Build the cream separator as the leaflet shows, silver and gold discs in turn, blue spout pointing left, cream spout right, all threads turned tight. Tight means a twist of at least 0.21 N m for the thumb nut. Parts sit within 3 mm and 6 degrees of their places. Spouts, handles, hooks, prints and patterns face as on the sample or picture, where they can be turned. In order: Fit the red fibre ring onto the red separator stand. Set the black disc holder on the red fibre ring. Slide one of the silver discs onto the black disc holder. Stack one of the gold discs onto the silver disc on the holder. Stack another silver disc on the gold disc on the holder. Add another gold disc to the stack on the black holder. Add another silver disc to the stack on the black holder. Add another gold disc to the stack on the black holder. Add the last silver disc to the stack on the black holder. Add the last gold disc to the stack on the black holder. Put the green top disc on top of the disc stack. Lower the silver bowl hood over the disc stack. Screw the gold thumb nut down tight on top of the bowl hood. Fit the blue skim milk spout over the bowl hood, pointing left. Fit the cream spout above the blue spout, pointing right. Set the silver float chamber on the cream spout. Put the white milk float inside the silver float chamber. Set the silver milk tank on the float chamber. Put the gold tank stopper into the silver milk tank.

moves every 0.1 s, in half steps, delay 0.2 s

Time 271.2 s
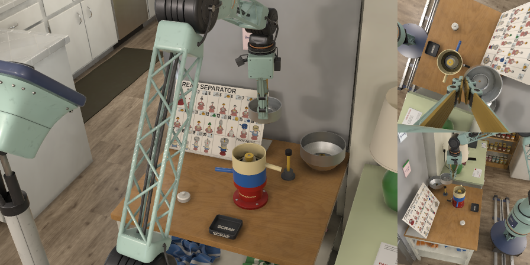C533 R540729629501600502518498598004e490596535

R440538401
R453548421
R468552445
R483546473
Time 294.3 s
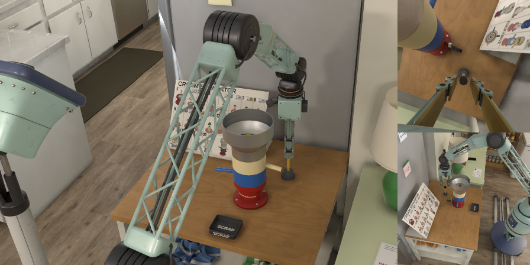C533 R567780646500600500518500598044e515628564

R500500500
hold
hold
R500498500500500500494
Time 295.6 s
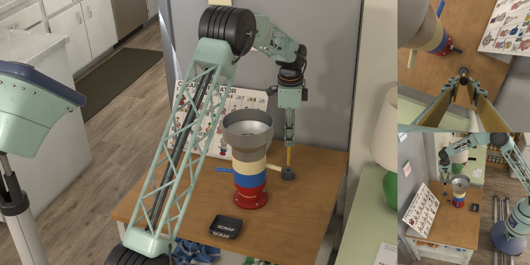C533 R567766646500600500518500598024e512622559

R500436500
R500438500
R500438500
R500424500
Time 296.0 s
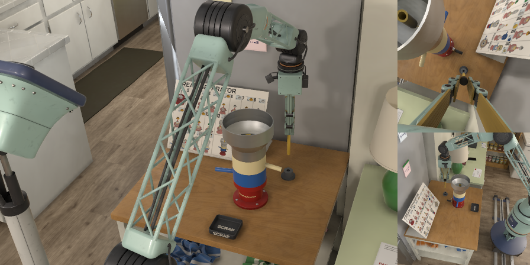C533 R567753646500600500518500598024e510618556

R496408497
R492390493
R485376490
R478370485
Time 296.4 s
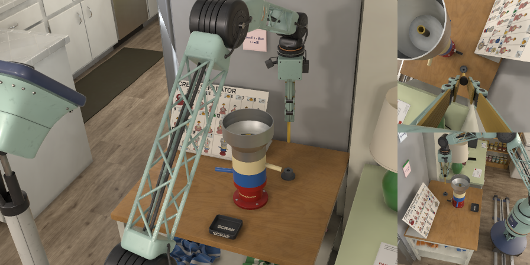C533 R567738646500600500518500598024e507613551

R470374478
R459378470
R448382462
R437392454
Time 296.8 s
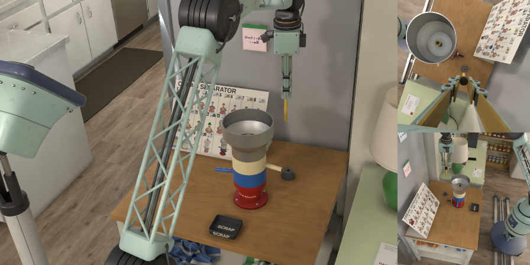C533 R563712643500600501518499598024e501605543

R426406447
R412424438
R404446431
R404480431
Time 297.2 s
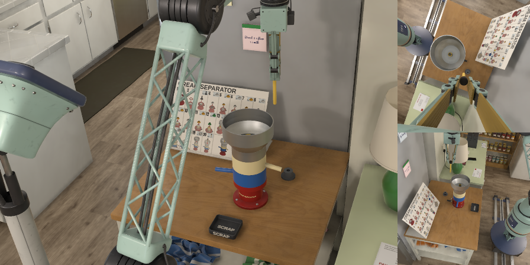C533 R550690634501600501518499598024e491594531

R412516438
R441554457
R466580475
R488594491
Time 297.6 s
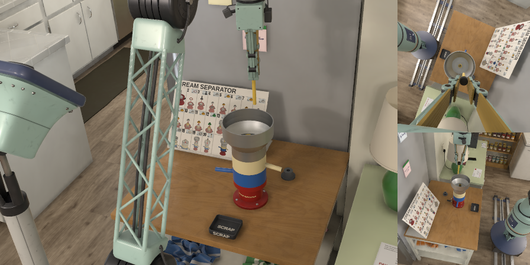C533 R532684620502600501518498598024e477584515

R496590497
R500566500
R500542500
R499522498
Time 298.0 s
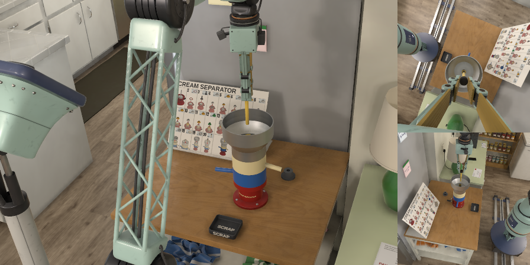C533 R527702617500600499518501598024e477585516

R500510500
hold
hold
R500506500
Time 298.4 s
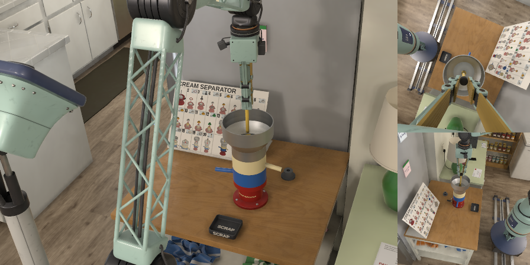C533 R527708617500600500518500598024e478585517

R500514500
R501528502
R503540501
R503542501
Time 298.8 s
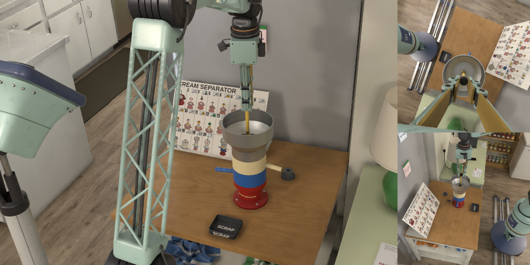C533 R527710617500600500518500598024e478585517

R500532500
R500518500
R500510500
hold
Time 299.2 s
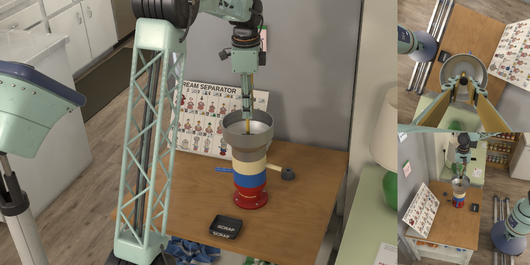C533 R527717617500600500518500598024e479587520

hold
hold
R500500500500500500517
hold
hold
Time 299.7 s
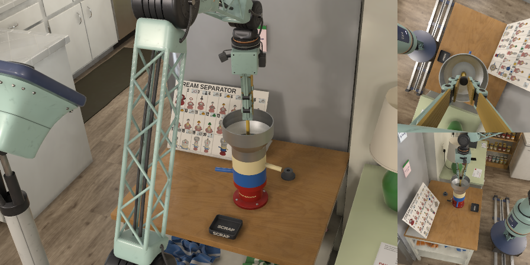C533 R528718617500600500518500598024e479587520

hold
hold
hold
R500496500
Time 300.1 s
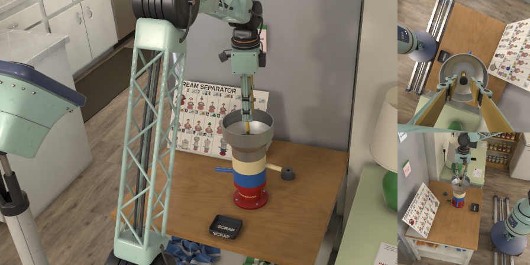C533 R528718617500600500518500598042e479587520

R500490500
R496472502
R493450504
R474438512
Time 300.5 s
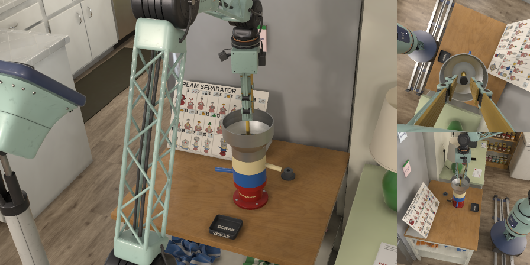C533 R527717617500600500518500598042e479587520

R448438526
R420452541
R403468548
R405482547
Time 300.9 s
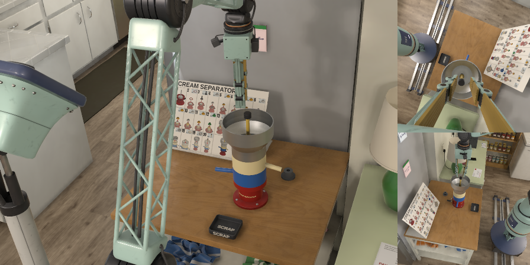C533 R520705621500600500518500598042e476585517

R419492539
R441498530
R461502521
R477502512
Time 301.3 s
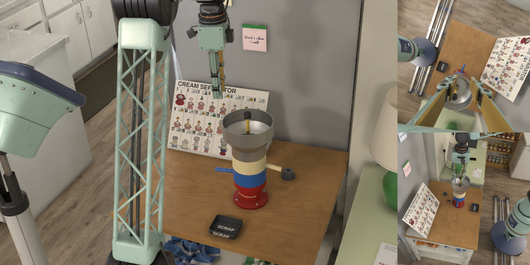C533 R503701629501600500518500598042e469585520

R489500506
hold
hold
hold
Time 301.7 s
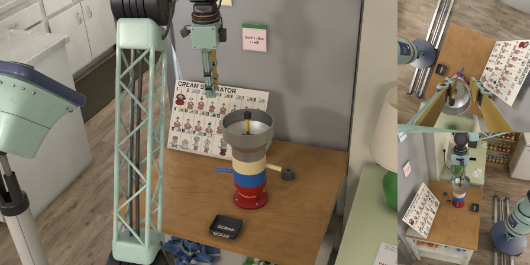C533 R498701632500600500518500598042e467586522

hold
hold
hold
hold
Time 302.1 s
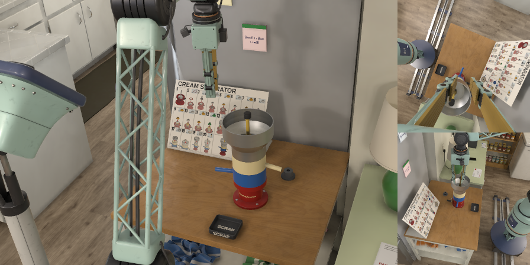C533 R498701632500600500518500598042e467586522

hold
hold
hold
hold
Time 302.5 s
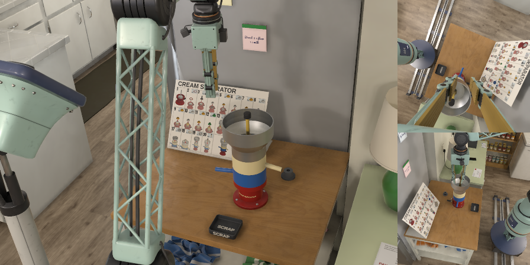C533 R498701632500600500518500598042e467586522

hold
hold
hold
hold
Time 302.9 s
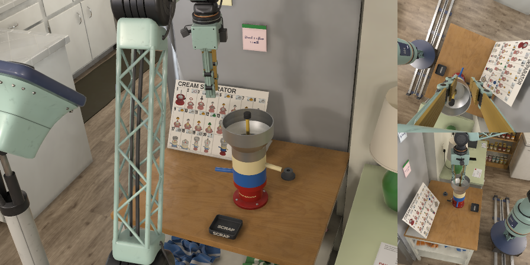C533 R498701632500600500518500598042e467586522

done
